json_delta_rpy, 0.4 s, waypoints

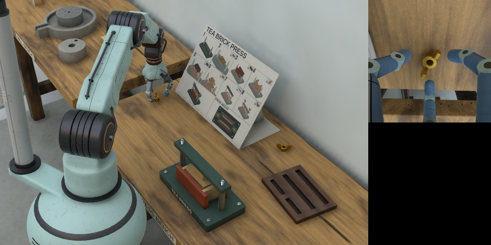R 592 227 829, -1 -1 -100, -63 78 0, 59, tips 0 -38 147, 33 19 146, -32 18 146. Base. Camera -746 -792 2060, 64 43 -63, 55 -84 -1

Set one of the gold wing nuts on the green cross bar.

{"arm": {"position": {"x": -0.2, "y": 0.0, "z": -12.8}, "thumb": {"thumb_x": 0.0, "thumb_y": -0.4, "thumb_z": -0.3}, "index": {"index_x": -0.6, "index_y": 0.3, "index_z": -0.3}, "middle": {"middle_x": 0.5, "middle_y": 0.3, "middle_z": -0.3}}, "base": {"forward": -0.1, "left": 0.0, "turn_left": 0.0}}
